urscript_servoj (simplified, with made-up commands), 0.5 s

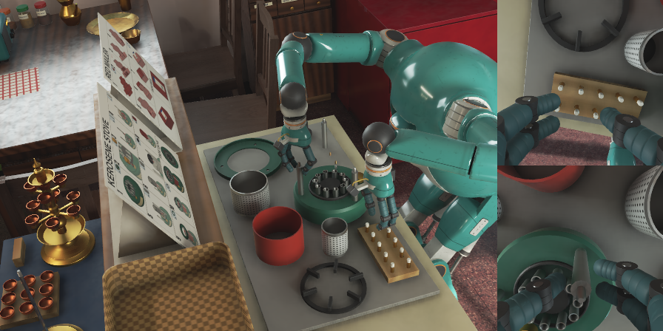R joints 133 30 -80 77 106 -91 131, 505 72 171, 0 0 -100, 56 -83 0, 25, tips 0 -21 145, 12 20 146, -12 21 146. L joints 144 109 -99 120 -70 96 -42, 400 370 199, -1 0 -100, 14 -99 0, 35, tips 0 27 145, 12 -26 146, -12 -26 147. Torso joints 358. Base. Camera 892 1426 1245, -14 -79 -60, -96 26 -11
right: servoj([2.3237, 0.5287, -1.4046, 1.3417, 1.8527, -1.5882, 2.2947])
right: rq_move(204)
right: set_thumb([0.000, -0.021, 0.145])
right: set_index([0.012, 0.020, 0.146])
right: set_middle([-0.012, 0.021, 0.146])
left: servoj([2.5045, 1.8997, -1.7265, 2.0922, -1.2184, 1.6717, -0.7358])
left: rq_move(183)
left: set_thumb([0.000, 0.027, 0.145])
left: set_index([0.012, -0.026, 0.146])
left: set_middle([-0.012, -0.026, 0.147])
set_torso([0.358])
set_base([0.000, 0.000, 0.0000])

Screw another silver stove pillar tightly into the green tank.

right: servoj([2.2728, 0.5214, -1.3264, 1.3449, 1.7927, -1.6411, 1.2196])
right: set_thumb([0.000, -0.022, 0.145])
right: set_index([0.012, 0.020, 0.147])
right: set_middle([-0.012, 0.021, 0.147])
left: servoj([2.5027, 1.8995, -1.7281, 2.0923, -1.2193, 1.6693, -0.7360])
left: rq_move(184)
set_torso([0.359])
